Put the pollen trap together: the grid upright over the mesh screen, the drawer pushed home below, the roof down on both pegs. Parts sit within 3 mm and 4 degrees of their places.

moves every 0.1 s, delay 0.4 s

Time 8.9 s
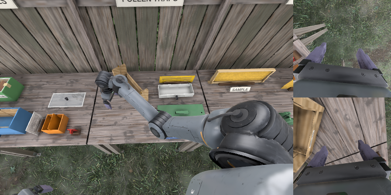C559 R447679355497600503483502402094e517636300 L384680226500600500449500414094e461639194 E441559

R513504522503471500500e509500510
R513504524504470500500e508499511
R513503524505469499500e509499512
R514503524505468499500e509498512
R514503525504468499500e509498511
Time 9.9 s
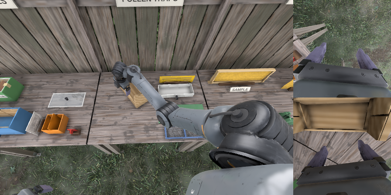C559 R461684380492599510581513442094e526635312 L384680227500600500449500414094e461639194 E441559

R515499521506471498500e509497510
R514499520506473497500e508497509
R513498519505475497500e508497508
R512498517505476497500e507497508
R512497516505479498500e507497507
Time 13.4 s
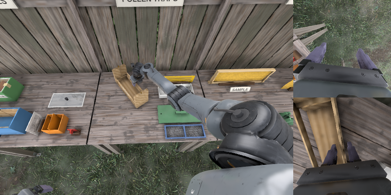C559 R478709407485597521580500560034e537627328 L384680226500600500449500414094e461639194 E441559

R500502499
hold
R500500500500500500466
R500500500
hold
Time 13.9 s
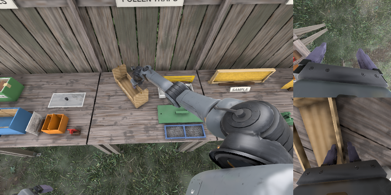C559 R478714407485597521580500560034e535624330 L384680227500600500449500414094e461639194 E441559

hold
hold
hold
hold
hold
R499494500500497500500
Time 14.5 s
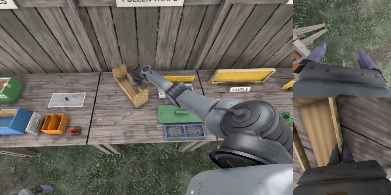C559 R479714407485597521580500560012e535624330 L384680227500600500449500414094e461639194 E441559

R499489499500494500500
R497486499500488501500
R495486498500484501500
R494486494499482501500e505493508
R492489490499482501500e503493508
R491492488499482501500e502493507
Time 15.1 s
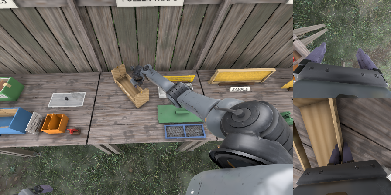C559 R478711406483597520573499568012e537624331 L384680226500600500449500414094e461639195 E441559

R490495485499481501500e500493506
R490498483499481501500e499493505
R490500481499482501500e497495505
R489502479499482501500e495495505
R488504479499482500500e492493504
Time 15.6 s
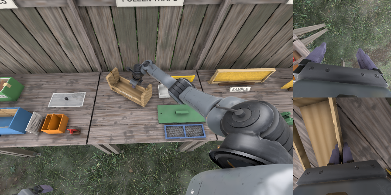C559 R475707401478597513548499588012e539622333 L384680226500600500449500414094e461639195 E441559

R488505479499482500500e489493503
R489506480499484500500e489494502
R493504485499489500500e491496502
R496502491498493500500e493496501
R498499496498496501500e495496502
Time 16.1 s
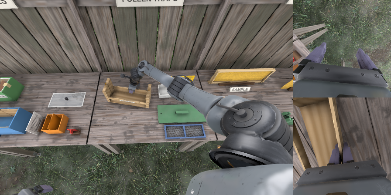C559 R468710388474597503509499600012e536619335 L384680226500600500449500414094e461639194 E441559

R499499498e498496503
R499500500
R500502501
R500503500
R500503500
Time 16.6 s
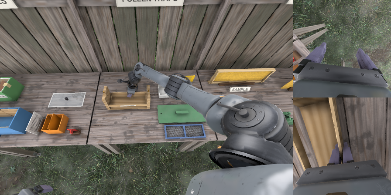C559 R466712383474596499496500600012e534617336 L384680226500600500449500414094e461639194 E441559

hold
hold
hold
R500498500499500500500
hold
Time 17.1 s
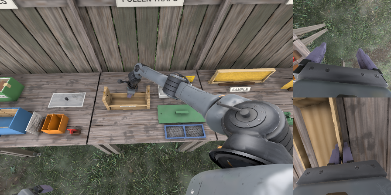C559 R465713383473596499497500600012e532616336 L384680227500600500449500414094e461639194 E441559

hold
hold
R500502500500500500518
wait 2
R501502500500500500500
hold
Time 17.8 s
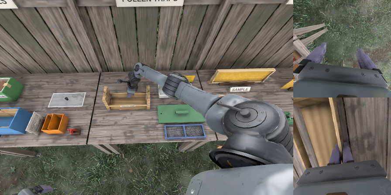C559 R465713384473596498496501600012e531616336 L384680227500600500449500414094e461639194 E441559

hold
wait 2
R503492500
R506483499500500499500
R510470499500503499500
R512460497500506499500
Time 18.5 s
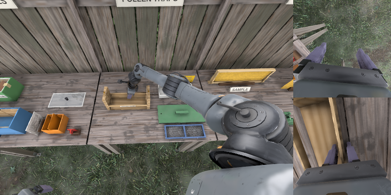C559 R465713384473596499497500600030e532616336 L384680227500600500449500414094e461639194 E441559

R516460487500511498500
R517466474500516497500
R519474462499519497500
R521481456499519497500e533502499
R524487453499519497500e533491505
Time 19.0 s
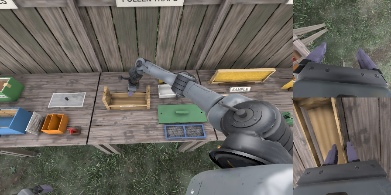C559 R470699382475597501503500600030e548618339 L384680227500600500449500414094e461639195 E441559

R528492453498519497500e531484509
R532498455497519497500e529479510
R536502459497519497500e527476511
R540506464497519497500e527472511
R544509467497519497500e527474508
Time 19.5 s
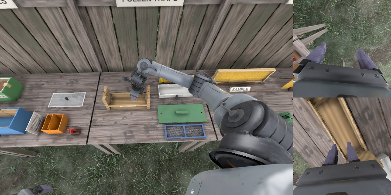C559 R482687361481598508537499593030e567616340 L384679227500600500449500414094e461639195 E441559

R547511472497519497500e528478503
R549513475497519498500
R550514478497519498500
R550514481497519498500
R550514481497519498500
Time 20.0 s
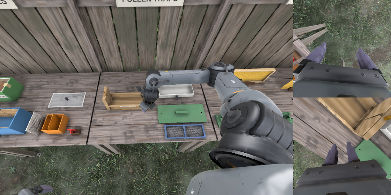C559 R503689340490599510567500574030e583603344 L384680227500600500449500414094e461639194 E441559

R550514481497519498500
R550514480497518499500
R549513480497518499500
R549513481497518499500
R547512482497518500500
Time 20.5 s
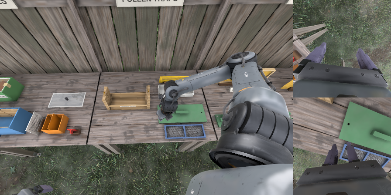C559 R531697329497600507590500544030e596588344 L384680227500600500449500414094e461639194 E441559

R538509485497514500500
R527507490498510500500
R515504494499506500500
R508502496500503500500
R503501498500501500500
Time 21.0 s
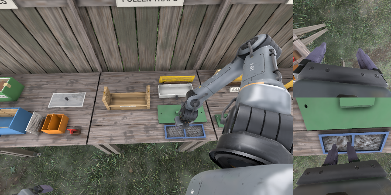C559 R558704318500600502599500512030e598574346 L384680227500600500449500414094e461639194 E441559

hold
R500500500
hold
hold
R500505500
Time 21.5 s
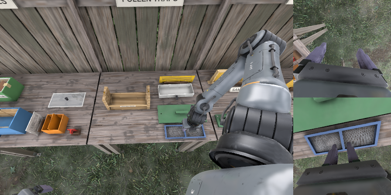C559 R564706316500600500600500504030e599573346 L384680227500600500449500414094e461639194 E441559

R500510500
R500517500
R500522500
R500521500499501500500
R501517500
R501512501500500500500
R500508500
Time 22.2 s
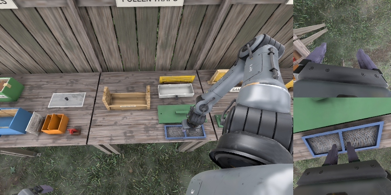C559 R564711316500600500600500504030e601580343 L384680227500600500449500414094e461639194 E441559

R500504500
hold
hold
R500500500500500500470
hold
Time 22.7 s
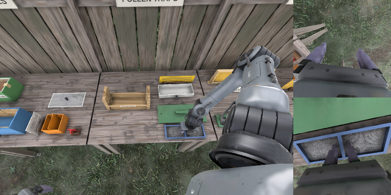C559 R564719316500600500600500503030e602586341 L384680227500600500449500414094e461639194 E441559

hold
hold
hold
hold
hold
hold
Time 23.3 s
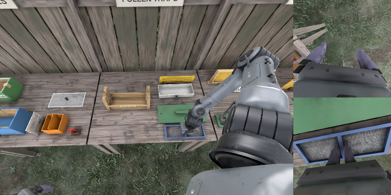C559 R564719316500600500600500503010e602586341 L384680227500600500449500414094e461639194 E441559

R500491500
R498481501
R490468505
R481459509
R471460515
R463465519
R458470520
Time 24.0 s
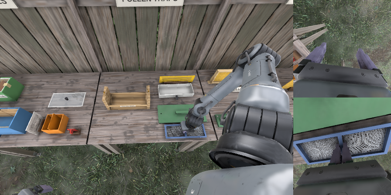C559 R564713316500600500600500503009e600579344 L384680227500600500449500414094e461639195 E441559

R457474521
R456476522
R456476523
R456476524e490541497
R457478524e482544497
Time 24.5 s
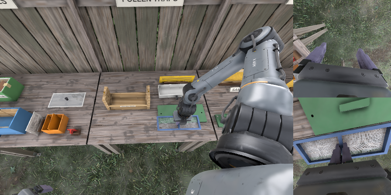C559 R545693325500600500600500503009e596574347 L384680227500600500449500414094e461639194 E441559

R464482520
R469486517e475518505
R472489515e473500511
R471489517e471491513
R469490519e470489512
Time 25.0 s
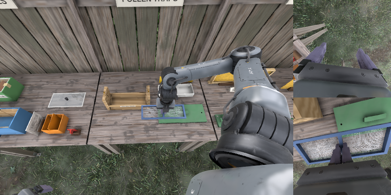C559 R521680338500600499600500503009e589593346 L384680227500600500449500414094e461639194 E441559

R467490520e468489511
R462490523e463489510
R456489527e457490508
R452491529e453491505
R452495529e452491502
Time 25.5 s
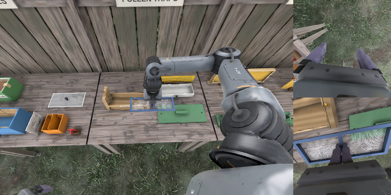C559 R504674347500600499600500503009e572590352 L384680227500600500449500414094e461639194 E441559

R453501528e450489499
R456506527e449487496
R466509522e458490494
R478510516e471495494
R489508509e483497496
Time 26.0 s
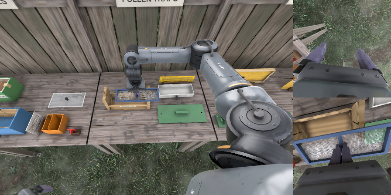C559 R480671362501600499600500503009e546585354 L384680227500600500449500414094e461639194 E441559

Re495501498
R499501501
R500501500
hold
hold
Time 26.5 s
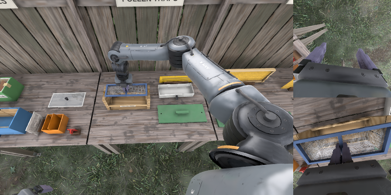C559 R466675371500600500600500503009e532582351 L384679227500600500449500414094e461639194 E441559

R500506500
R500511500
R500513499
R500512499
R500511500
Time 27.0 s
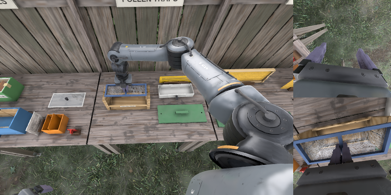C559 R466676371500600500600500503009e531583351 L384680227500600500449500414094e461639194 E441559

R500510500
R500514500
R500521501
R500527500
R500530499
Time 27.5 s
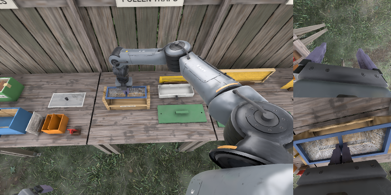C559 R466683371500600500600500503009e530586350 L384680227500600500449500414094e461639194 E441559

R500530500
R500526501
R499518500
R500512500
R500508501
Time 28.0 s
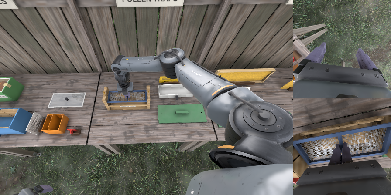C559 R466696371500600499600500503009e527592347 L384680227500600500449500414094e461639194 E441559

R500507500
R500504500
hold
hold
R500501500500500500519
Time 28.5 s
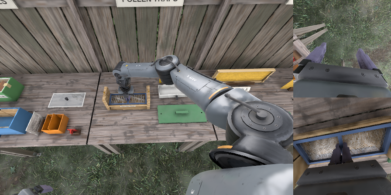C559 R466704371500600500600500503009e523597343 L384680227500600500449500414094e461639194 E441559

hold
hold
hold
hold
hold
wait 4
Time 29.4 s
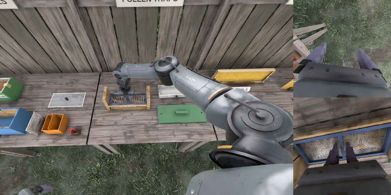C559 R466705371500600500600500503028e522598342 L384680226500600500449500414094e461639194 E441559

R500491500
R501481501501499500500
R505469505502492500500
R511462510503485500500
R520462516504482501500e533472520
R528466521504482501500
R535471523504482501500
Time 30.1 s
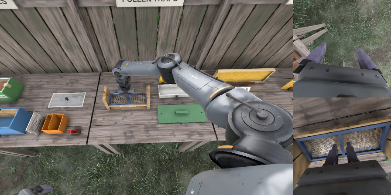C559 R467697372500600501600500508028e527593346 L384680227500600500449500414094e461639194 E441559

R537476524504482502500
R539482524504481502500
R540487524504481502500
R541493523503482502500
R542498522503482503500
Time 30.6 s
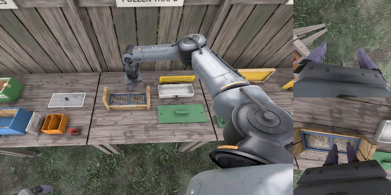C559 R482679383496600509591500542028e549580355 L384680227500600500449500414094e461639194 E441559

R543502521503481503500
R544505520503481503500
R544507520503482504500
R544508519503482504500
R545509519503481504500
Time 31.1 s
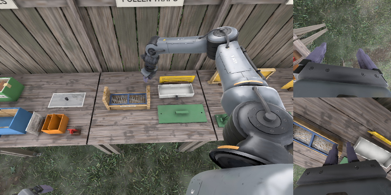C559 R503676394488598513573500568028e568576355 L384680227500600500449500414094e461639194 E441559

R543509519502481504500
R543509519502482504500
R542509520502482504500
R543510520501481505500
R542511519501481505500
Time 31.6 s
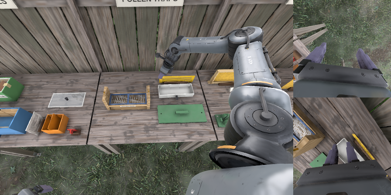C559 R530681406476596511541500591028e588573351 L384680227500600500449500414094e461639194 E441559

R540510518501483504500
R535510516500485503500
R524507511500490503500
R513504506500495502500
R507502503500498500500
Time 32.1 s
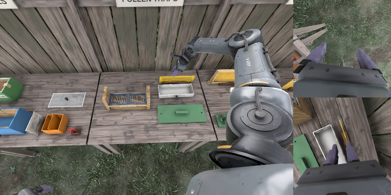C559 R553686417465594502508500600028e587577351 L384680227500600500449500414094e461639194 E441559

R502500501500499500500
hold
R500500500
hold
hold
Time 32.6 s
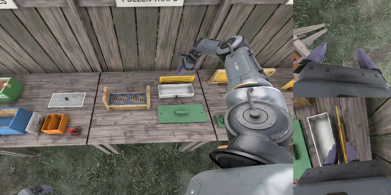C559 R560688420463593498497501600028e582582351 L384680227500600500449500414094e461639194 E441559

R500505500
R500510500
R500518500
R500523500501500500500
R500523499
R500517499
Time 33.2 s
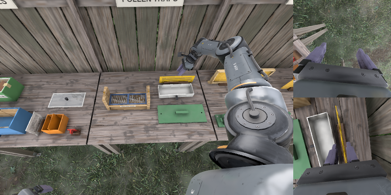C559 R560690420463593498497501600028e581584351 L384680227500600500449500414094e461639194 E441559

R500512501
R501509501
R500505500
hold
hold
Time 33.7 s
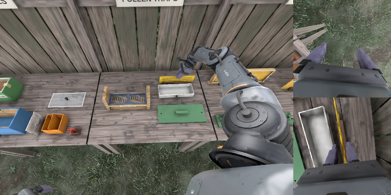C559 R560700420463593499497500600028e576595350 L384680227500600500449500414094e461639194 E441559

R500500500500500500472
R500500500
hold
hold
hold
hold
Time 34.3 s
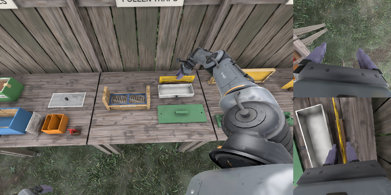C559 R560702420463593499497500600028e575597349 L384680227500600500449500414094e461639194 E441559

hold
hold
R500491500
R498481500
R493469498
R484463492
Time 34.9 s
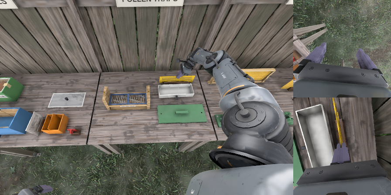C559 R560702420463593499497500600002e575597349 L384680227500600500449500414094e461639194 E441559

R473464485
R463469480
R456473478
R454476478
R453479479
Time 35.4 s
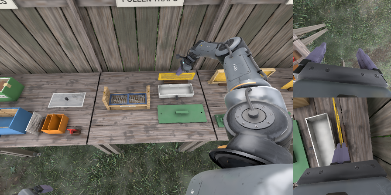C559 R555688418463593500497499600002e586578351 L384680227500600500449500414094e461639194 E441559

R452480479
R452480479
R453480479
R452481479
R452482478e486497507
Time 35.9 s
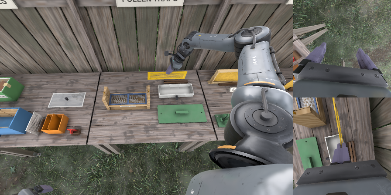C559 R531674406463593499497500600002e591571350 L384680227500600500449500414094e461639194 E441559

R452483477e482496507
R452484476
R453488474
R453490474
R453494473
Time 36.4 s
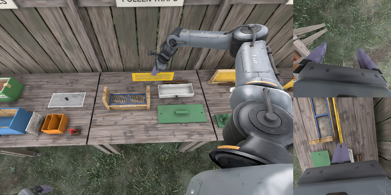C559 R505663394463593499497500600002e584570352 L384680227500600500449500414094e461639194 E441559

R454497472
R460502473
R468504478
R480504487e482500502
R490503494
